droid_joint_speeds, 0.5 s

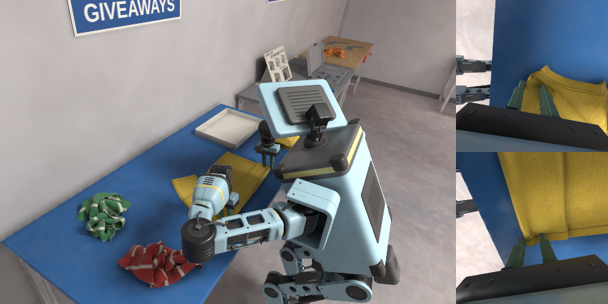R joints 126 55 -95 131 99 -90 -14, 362 -218 827, -17 -1 -98, 98 0 -17, 28. L joints 120 55 -88 131 98 -93 -13, 359 217 829, -19 1 -98, 98 1 -18, 29. Torso joints 308. Base. Camera 0 958 1694, 38 -74 -56, -86 -50 8

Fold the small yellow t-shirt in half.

[0.00, 0.02, 0.01, 0.04, 0.04, 0.00, 0.01, 0.59, 0.00, 0.01, 0.01, 0.04, 0.04, -0.01, 0.03, 0.59, 0.000, 0.000, 0.000, 0.000]
